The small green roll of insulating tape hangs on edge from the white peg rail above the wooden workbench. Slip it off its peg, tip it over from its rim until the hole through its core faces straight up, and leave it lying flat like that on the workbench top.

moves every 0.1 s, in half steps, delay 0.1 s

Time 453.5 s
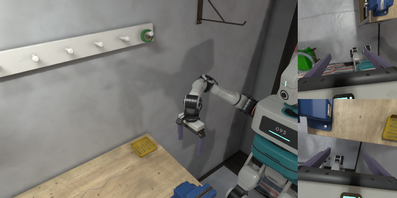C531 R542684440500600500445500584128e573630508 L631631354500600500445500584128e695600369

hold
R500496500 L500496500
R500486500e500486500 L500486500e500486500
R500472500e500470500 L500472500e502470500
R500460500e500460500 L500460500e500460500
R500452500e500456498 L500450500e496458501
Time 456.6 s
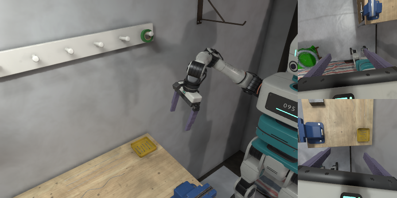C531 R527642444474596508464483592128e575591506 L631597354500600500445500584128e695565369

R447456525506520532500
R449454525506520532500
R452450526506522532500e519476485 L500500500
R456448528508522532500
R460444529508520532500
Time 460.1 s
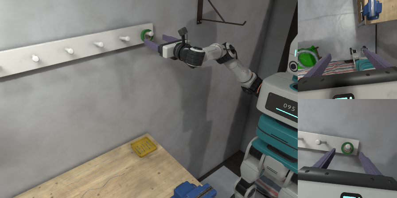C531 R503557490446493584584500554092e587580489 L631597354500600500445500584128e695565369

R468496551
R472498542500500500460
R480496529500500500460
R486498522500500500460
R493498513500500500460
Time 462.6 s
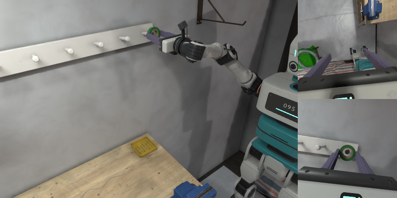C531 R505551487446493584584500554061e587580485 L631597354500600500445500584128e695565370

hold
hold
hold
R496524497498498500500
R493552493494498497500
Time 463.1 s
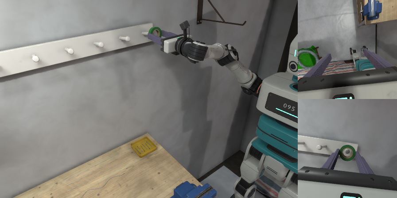C531 R506551485446493584584500554061e588581483 L631597354500600500445500584128e695565370

R487582492488498490500
R482604488481498484500
R481616484477496481500
R483618485475496479500
R483618483475496479500
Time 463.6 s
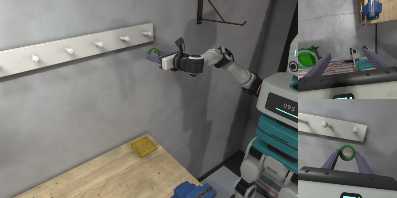C531 R502577482444512582582498557061e584584486 L631597354500600500445500584128e695565370

R485620481475496479500
R486620477474496477500
R489618473474496477500
R491616472473494479500
R493616470473494479500
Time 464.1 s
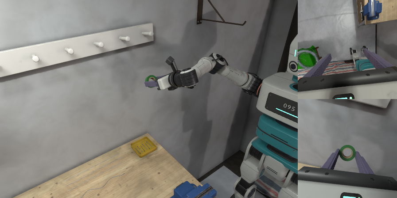C531 R498612475446544572579495562061e575594488 L631597354500600500445500584128e695565369

R496616467473496479500
R499616463473496479500
R503614460474494477500
R506614458472494476500
R508612457472494476500
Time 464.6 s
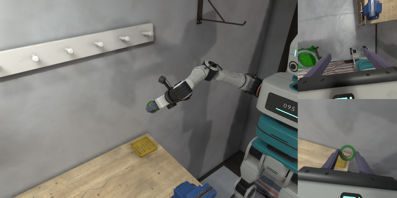C531 R498641466454568558575495566061e571602489 L631597354500600500445500584128e695565370

R513610454472494476500
R515608450472494476500
R520606447470494476500
R524602446470494476500
R527600444470494476500
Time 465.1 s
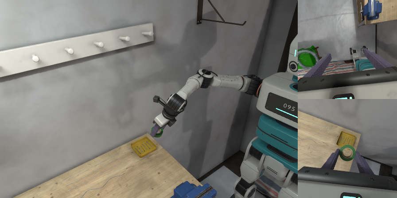C531 R502671452470589534571497571061e566614491 L631597354500600500445500584128e695565370

R529598444472494476500
R528598450473496479500
R516600466482498486500
R505598485491498492500
R501584494
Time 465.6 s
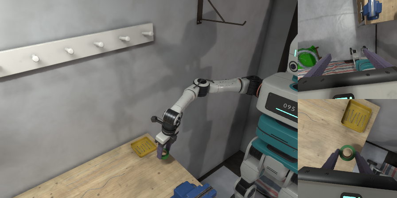C531 R508698441486598514568500574061e563627491 L631597354500600500445500584128e695565370

R498566500
R500548500
R500534500
R500524500
R500518500
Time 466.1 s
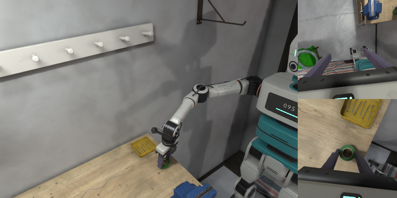C531 R508714440486598513567500574061e563636490 L631597354500600500445500584128e695565369

R500510502
hold
hold
R500504502
R500502502500500500531
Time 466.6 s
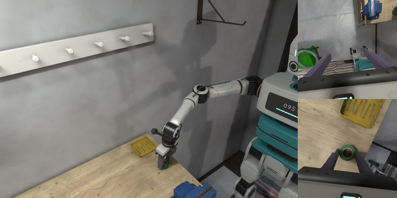C531 R508714440486598513567500574061e563636490 L631597354500600500445500584128e695565369

hold
hold
hold
hold
hold
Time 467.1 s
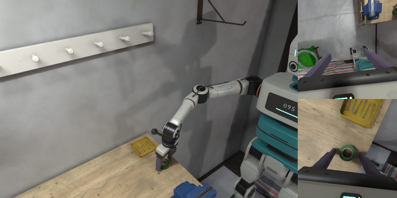C531 R508714440486598513567499574092e563637490 L631597354500600500445500584128e695565369

R500496498
R500478498
R503456496
R505432495
R505414495
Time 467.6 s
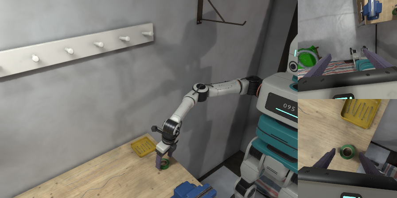C531 R508708440486598513567500574092e563634490 L631597354500600500445500584128e695565369

R505408495
R507414495500500500500
R507432495
R505454497
R500478498
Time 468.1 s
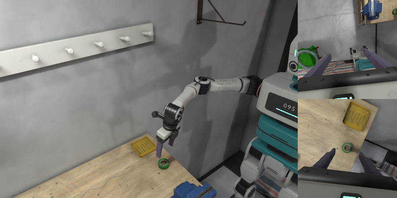C531 R510685438486598513567500574092e564623490 L631597354500600500445500584128e695565369

hold
R500500500
hold
hold
hold
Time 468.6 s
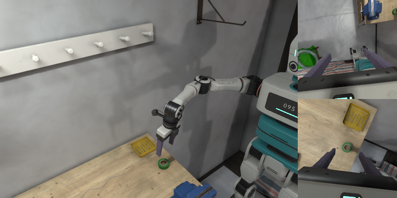C531 R510684438486598513567500574092e564623490 L631597354500600500445500584128e695565369

hold
hold
hold
hold
hold
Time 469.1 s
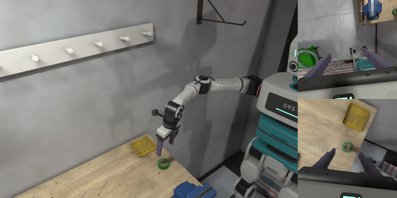C531 R510684438486598513567500574092e564623490 L631597354500600500445500584128e695565369

hold
hold
hold
hold
hold
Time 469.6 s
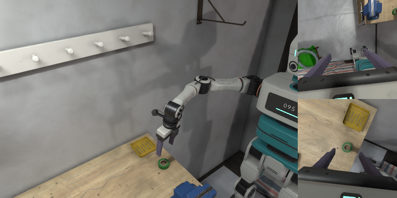C531 R510684438486598513567500574092e564623490 L631597354500600500445500584128e695565369

done
